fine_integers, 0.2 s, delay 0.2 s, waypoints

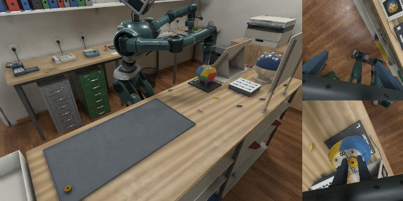R 534 17 186, -1 0 -100, -65 76 0, 22. L 368 331 284, 0 0 -100, 19 -98 0, 110. Base. Camera 545 -1214 642, -27 79 -56, 95 32 -2
53396,1725,18628,10846,-29417,4,2228,36790,33131,28370,-31273,-2986,-32,11000,0,0,0

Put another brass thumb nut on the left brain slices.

52249,1161,17859,10823,-29415,-4,0,36789,33112,28405,-31271,-2858,-28,11000,-20,-35,-1
